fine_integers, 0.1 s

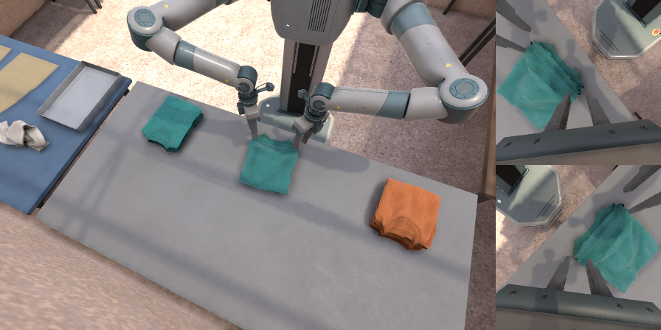R 491 -96 65, 14 11 -98, 84 52 17, 39. L 491 98 66, 13 -12 -98, -80 57 -18, 39. Base. Camera 1010 111 979, -37 -18 -91, -32 95 -6
49135,-9639,6540,14866,26810,2479,3926,49128,9781,6569,-14093,27291,-2581,3919,0,0,0

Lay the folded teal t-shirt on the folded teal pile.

49678,-9845,6058,12291,28276,2271,3926,49604,10029,6187,-11254,28854,-2278,3919,0,0,0
